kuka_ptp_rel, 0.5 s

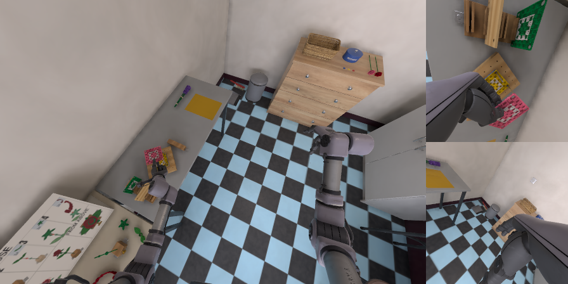R joints 24 25 91 25 -78 1, 592 -425 1120, 0 0 -100, 100 0 0, 96, tips 15 -12 123, 26 105 124, 5 106 125, -16 106 122, -40 102 103. L joints -14 1 88 -41 -37 -129, 443 382 946, 88 47 -7, 10 -5 99, 0, tips 15 -40 124, 21 -54 125, 5 -54 125, -12 -43 56, -28 -40 51. Torso joints 656. Base. Camera 222 8 1748, 44 6 -90, 13 -99 0

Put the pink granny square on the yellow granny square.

R: PTP_REL {A1 0.08, A2 -0.01, A3 -0.08, A4 -0.01, A5 0.01, A6 -0.04}
L: PTP_REL {A1 0.89, A2 1.09, A3 -6.32, A4 1.55, A5 5.48, A6 3.48}
